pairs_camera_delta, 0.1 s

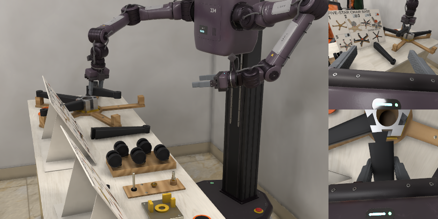R -338 -87 2218, -16 89 43, 75 -17 64, 41. L 139 -113 1814, -94 5 33, 31 -28 91, 110. Base. Camera 735, 0 -95 -31

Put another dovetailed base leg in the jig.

R: position x=-3 y=+11 z=+18 rotation rx=+2.5 ry=+4.5 rz=+0.8 grip=-12 | L: position x=+0 y=+0 z=+0 | base forward=+0 left=+0 turn_left=+0.0
